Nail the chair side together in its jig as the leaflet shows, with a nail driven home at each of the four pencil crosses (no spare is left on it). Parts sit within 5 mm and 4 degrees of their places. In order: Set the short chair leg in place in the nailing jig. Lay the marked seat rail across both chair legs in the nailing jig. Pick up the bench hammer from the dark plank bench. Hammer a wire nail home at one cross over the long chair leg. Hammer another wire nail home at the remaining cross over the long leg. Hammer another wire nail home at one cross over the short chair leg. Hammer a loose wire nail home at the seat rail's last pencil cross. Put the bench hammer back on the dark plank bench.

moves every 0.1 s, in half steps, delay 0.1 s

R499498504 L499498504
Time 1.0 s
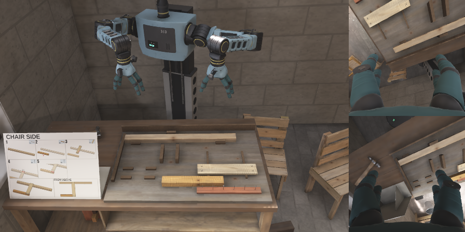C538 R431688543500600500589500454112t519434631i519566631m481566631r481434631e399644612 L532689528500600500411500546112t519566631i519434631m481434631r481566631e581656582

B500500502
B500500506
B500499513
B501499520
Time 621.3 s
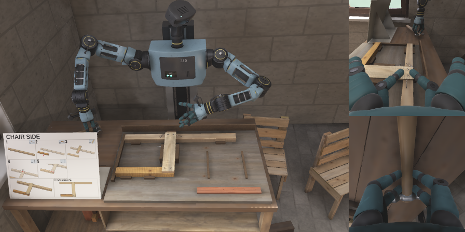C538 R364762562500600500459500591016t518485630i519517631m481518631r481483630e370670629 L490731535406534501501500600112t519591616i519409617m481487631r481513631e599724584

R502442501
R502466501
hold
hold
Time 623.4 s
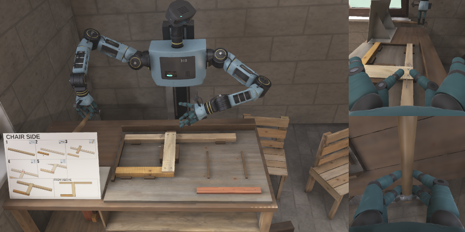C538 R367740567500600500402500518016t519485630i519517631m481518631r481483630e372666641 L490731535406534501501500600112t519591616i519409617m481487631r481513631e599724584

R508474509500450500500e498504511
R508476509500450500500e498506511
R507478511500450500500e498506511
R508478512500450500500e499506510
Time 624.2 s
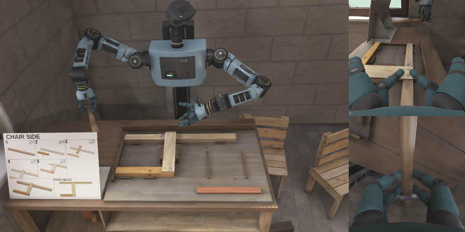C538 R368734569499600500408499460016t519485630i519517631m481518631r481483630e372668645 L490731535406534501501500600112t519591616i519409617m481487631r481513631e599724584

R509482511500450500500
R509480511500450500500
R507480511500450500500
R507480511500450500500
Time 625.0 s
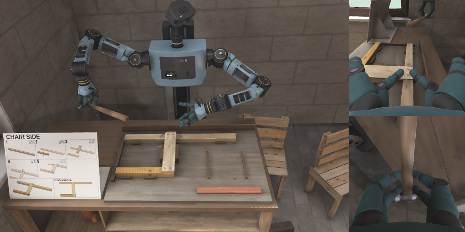C538 R371729573500600500453500411016t519485630i519517631m481518631r481483630e372670650 L490731535406534501501500600112t519591616i519409617m481487631r481513631e599724584

R509480511501450498500
R512482508500452497500
R523480498498460490500
R537480484496472480500
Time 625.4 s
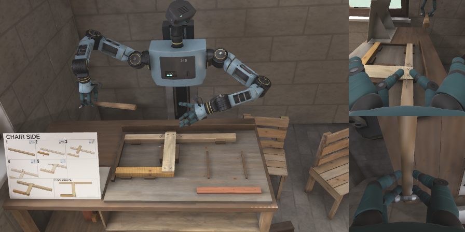C538 R372726574501600500479500402016t519485630i519517631m481518631r481483630e371672651 L490731535406534501501500600112t519591616i519409617m481487631r481513631e599724584

R554478467493486468500
R569480454493496459500e477540459
R578480446492502454500
R582480444492504451500
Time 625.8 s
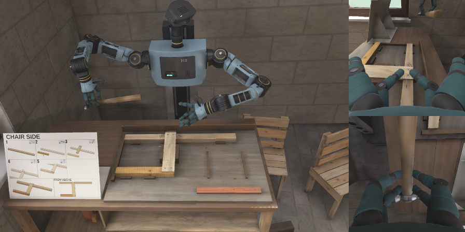C538 R382723567521598497491498400016t519485630i519517631m481518631r481483630e367679644 L490731535406534501501500600112t519591616i519409617m481487631r481513631e599724584

R585478444492504448500
R583478442492504448500
R582480444492506448500e491652418 Le497504500
R583482442492506448500
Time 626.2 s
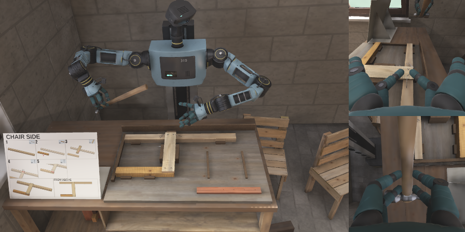C538 R398719557549587492489497401016t519485630i519517631m481518631r481483630e364695633 L490731535406534501501500600112t519591616i519409617m481487631r481513631e599723585

R586482442492506448500
R586480442492504448500
R587480445492504448500
R585482444490504450500
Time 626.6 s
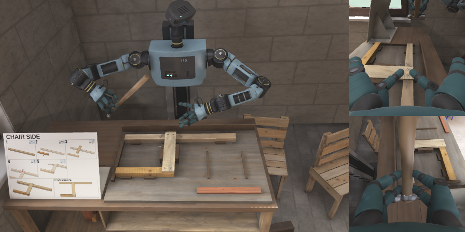C538 R411717547571569487485496401016t518485630i519517631m481518631r481483630e366712623 L489731535406534501501500600112t519591616i519409617m481487631r481513631e599724584

R583482442490506450500
R585482441492506448500
R585482444492506448500
R585482444492506448500
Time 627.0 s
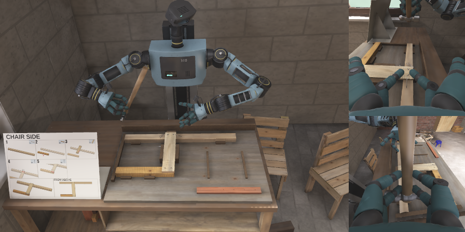C538 R426713536588544482482497402016t518485630i519517631m481518631r481483630e371723615 L490731535406534501501500600112t519591616i519409617m481487631r481513631e599724585

R585484444492506451500
R583488440492506451500
R580498431493512459500
R572512422495516469500
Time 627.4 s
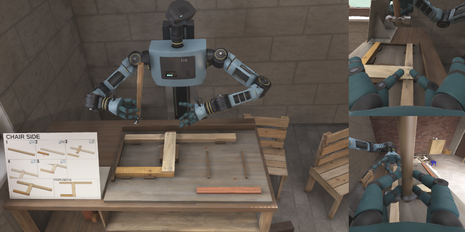C538 R443710524597510478478498403016t518485630i519517631m481518631r481483630e383737605 L490731535406534501501500600112t519591616i519409617m481487631r481513631e599724585

R565528411496522483500
R559540403498528493500
R556548398498530499500e549510458
R554552396500532500500e551506456
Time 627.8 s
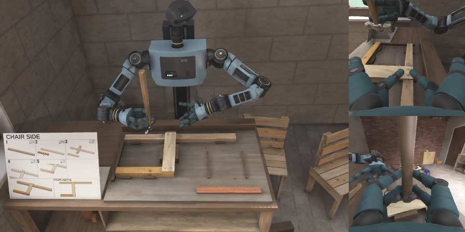C538 R454714510595500467467499405016t518485630i519517631m481518631r481483630e392741599 L490731535406534501501500600112t519591616i519409617m481487631r481513631e599724585

R554552396500532500500
R552554400500532500500
R546558413500528503500
R536566431500522503500
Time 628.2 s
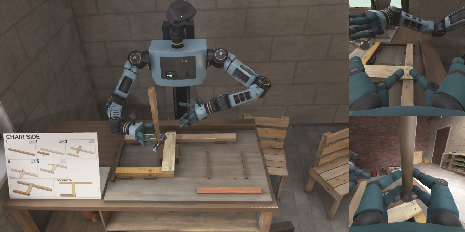C538 R465724488586499449449500414016t518485630i519517631m481518631r481483630e405742589 L490731535406534501501500600112t519591616i519409617m481487631r481513631e599724585

R521574454499516502500 L500498503
R508580478500510500500
R500574494
R497560500
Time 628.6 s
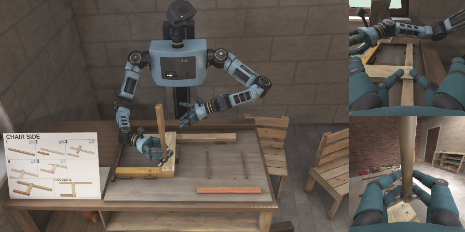C538 R469736480582499443443499418016t518485630i519517631m481518631r481483630e412744587 L490731535406534501501500600112t519591616i519409617m481487631r481513631e599724585

R500542503
R500528503
R499518504
R500518503
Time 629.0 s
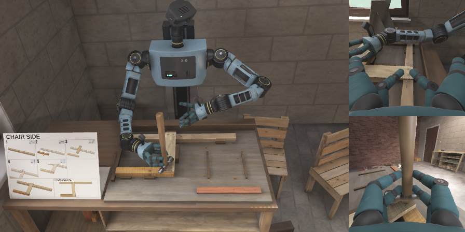C538 R469744480581499442442499419016t518485630i519517631m481518631r481483630e414746588 L490731535406534501501500600112t519591616i519409617m481487631r481513631e599724585

R498498499500500500500
hold
Rt500524488i500463476m500462476
R500498500
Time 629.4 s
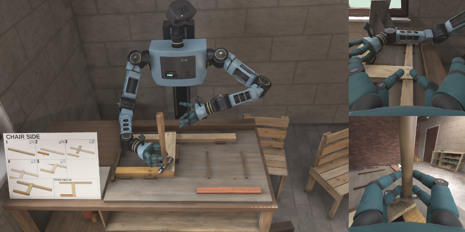C538 R469744480581499442442498419016t518485630i519517631m481518631r481483630e415746588 L490731535406534501501500600112t519591616i519409617m481487631r481513631e599724585

hold
R499496502
R499488502
R500482503
R499476504
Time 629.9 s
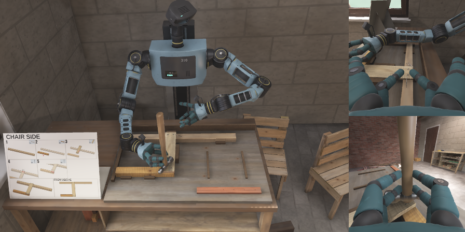C538 R469744480581499442442498419016t518485630i519517630m481518631r481483630e414746588 L490731535406534501501500600112t519591616i519409617m481487631r481513631e599724585

hold
hold
hold
hold
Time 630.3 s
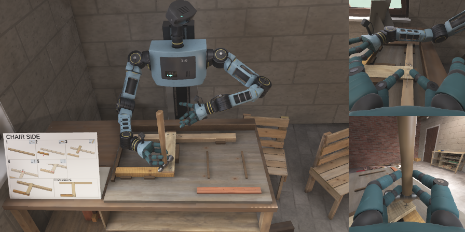C538 R469742480581499442442498419016t518485630i519517630m481518631r481483630e413746588 L490731535406534501501500600112t519591616i519409617m481487631r481513631e599724585

R500502503
R500508503
R499512504503500500500
R497514503
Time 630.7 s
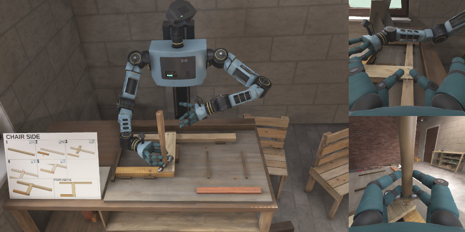C538 R469743480581499442442498419016t518484630i519517630m481518631r481483630e414746588 L490731535406534501501500600112t519591616i519409617m481487631r481513631e599724585

R499512502
R499508502
hold
R502506504
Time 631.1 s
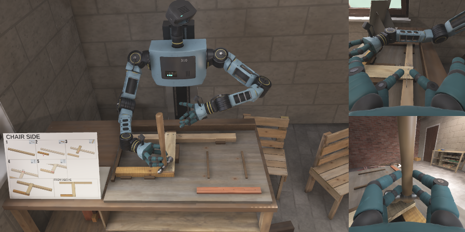C538 R468744480581500442442499419016t518485630i519517630m481518631r481483630e414746588 L490731535406534501501500600112t519591616i519409617m481487631r481513631e599724585

R503506503
hold
hold
hold
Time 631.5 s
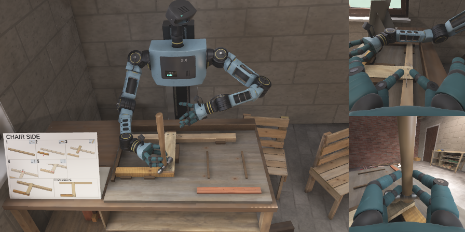C538 R468745480581500441441499419016t518484630i519517630m481518631r481483630e414746588 L490731535406534501501500600112t519591616i519409617m481487631r481513631e599724585

R503506503
R505508504
R505510504
hold
R500500500500500500500 L500500500
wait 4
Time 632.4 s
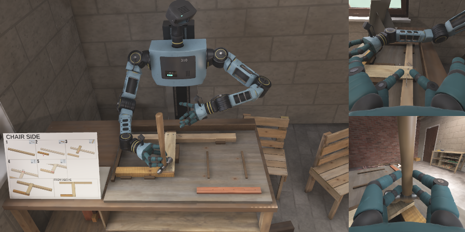C538 R468745480581500441441498419016t518485630i519517630m481518631r481483630e415746588 L490731535406534501501500600112t519591616i519409617m481487631r481513631e599724585

R503488503
R503476503501500498500
R504460501501500498500
R505450504
R503452508501498498500
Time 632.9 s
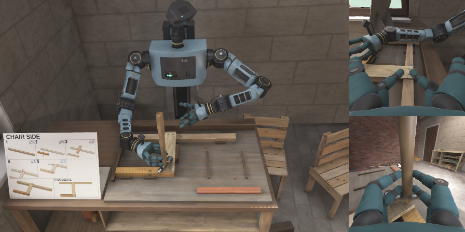C538 R469741479581500441441499419016t518485630i519517630m481518631r481483630e413745588 L490731535406534501501500600112t519591616i519409617m481487631r481513631e599724585

R502460507
R502476504
hold
hold
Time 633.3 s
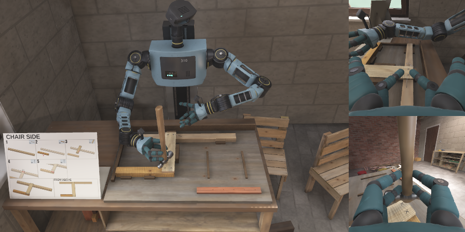C538 R469735480581500442442500419016t518485630i519517630m481518631r481483630e412744587 L490731535406534501501500600112t519591616i519409617m481487631r481513631e599724585

hold
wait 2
R497498503
R496498502
hold
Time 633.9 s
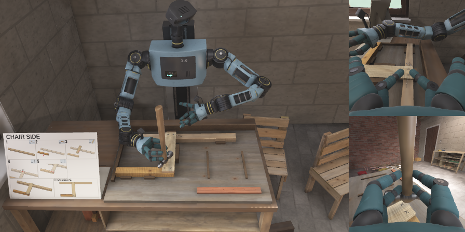C538 R469735480581500442442500419016t518485630i519517630m481518631r481483630e412744587 L490731535406534501501500600112t519591616i519409617m481487631r481513631e599724585

hold
hold
hold
Re480484496
Re461470493
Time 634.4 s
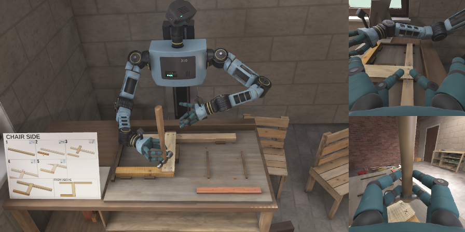C538 R469735480582500442442500418016t518484630i519517630m481518631r481483630e411743587 L490731535406534501501500600112t519591616i519409617m481487631r481513631e599724585

R497496503e452462491
Re455458491
Re461458490
Re467456490
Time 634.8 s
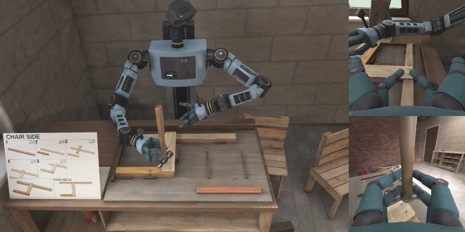C538 R469735480581500442442500419016t518485630i519517630m481518631r481483630e402736586 L490731535406534501501500600112t519591616i519409617m481487631r481513631e599724585

Re475462489
R497498503
hold
hold
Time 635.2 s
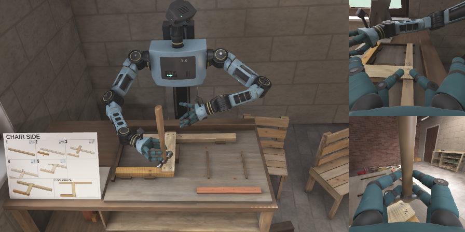C538 R468735480581500442442500419016t518485630i519517630m481518631r481483630e399732585 L490731535406534501501500600112t519591616i519409617m481487631r481513631e599724585

hold
R502504504
R502514504
R502524504
R502530504e525528505
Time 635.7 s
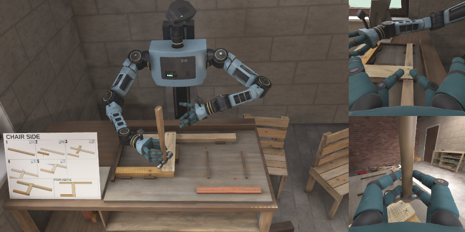C538 R468737480581500442442500419016t518485630i519517630m481518631r481483630e400733585 L490731535406534501501500600112t519591616i519409617m481487631r481513631e599724585

R500534506e528532508
R500534506497502500500
R500524506
R500514503
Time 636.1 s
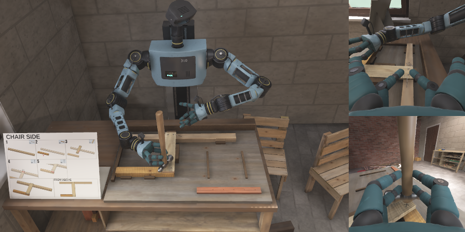C538 R469743480581500442442499419016t518485630i519517630m481518631r481483630e403738586 L490731535406534501501500600112t519591616i519409617m481487631r481513631e599724585

R500506503500500500500
R500502503
hold
R500498503
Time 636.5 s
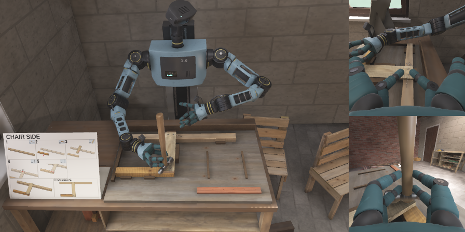C538 R469745480581499442442499419016t518484630i519517630m481518631r481483630e404739586 L490731535406534501501500600112t519591616i519409617m481487631r481513631e599724585

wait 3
R500498503
R500500503
R500502503
R500504503
hold
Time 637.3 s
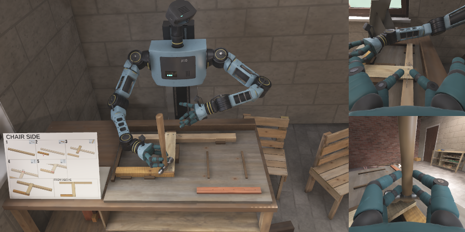C538 R469746480581499442442499419016t518485630i519517631m481517631r481483630e404739586 L490731535406534501501500600112t519591616i519409617m481487631r481513631e599724585

hold
R499500502503500500500
R499498502505500497500
R497496500505500497500
R497496500505500497500
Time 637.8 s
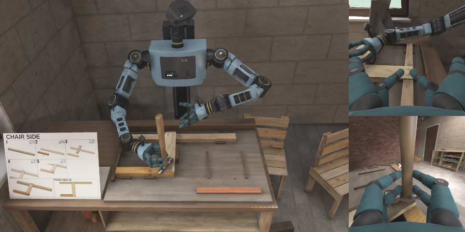C538 R468746480581500442442501419016t519485630i519517631m481518631r481483630e405739586 L490731535406534501501500600112t519591616i519409617m481487631r481513631e599724585

R499498502
R500500503501500498500
R500502503
hold
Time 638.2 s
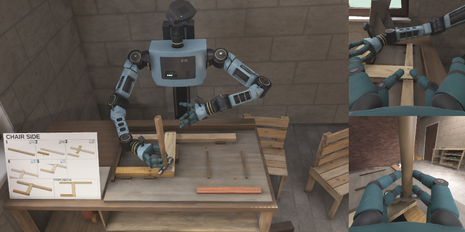C538 R468746479581500442442504419016t518484630i519517630m481518631r481484630e405738586 L490731535406534501501500600112t519591616i519409617m481487631r481513631e599724585

R499504502t500524489m500462475r500536478
hold
hold
hold
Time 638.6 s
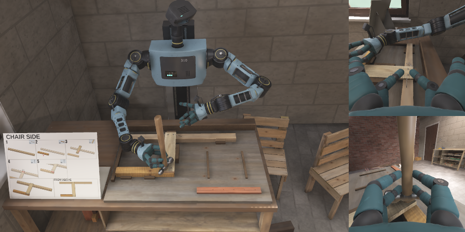C538 R468746479581499442442504419016t518484630i519517630m481517630r481483630e405739586 L490731535406534501501500600112t519591616i519409617m481487631r481513631e599724585

R500494503
R499484504
R498458506500502500500
R495428509497504500500
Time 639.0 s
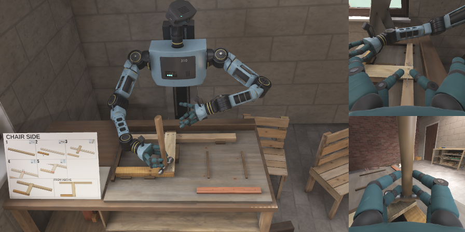C538 R468744479581500441442504419016t518484630i519517630m481517630r481483630e403738586 L490731535406534501501500600112t519591616i519409617m481487631r481513631e599724585

R494406513496508502500
R493402518495510503500
R493418515495508503500
R495442512496506502500
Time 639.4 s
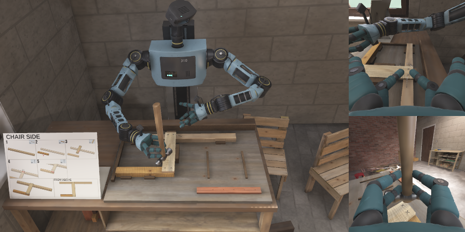C538 R467728481578500437437501422016t518484630i519517630m481517630r481483630e395732587 L490731535406534501501500600112t519591616i519409617m481487631r481513631e599724585

R496466507
hold
hold
hold
